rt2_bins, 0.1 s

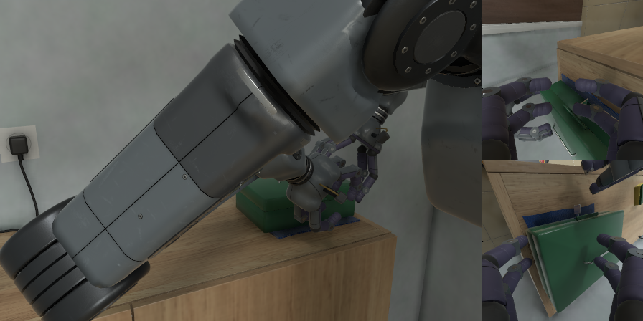R 635 -194 85, 1 56 -83, 17 81 56, 116, tips 22 -67 176, 22 68 176, -22 68 176, -22 -67 176. L 521 -116 83, 26 -76 -60, 4 63 -78, 34, tips 22 27 156, 22 -26 156, -22 -26 156, -22 26 156. Camera -179 469 450, 86 -43 -29, -45 -89 0

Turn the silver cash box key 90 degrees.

0 128 129 128 128 128 128 59 128 128 128 128 128 128 128 128 128 128 128 128 134 127 126 123 128 128 198 128 128 128 128 128 128 128 128 128 128 128 128
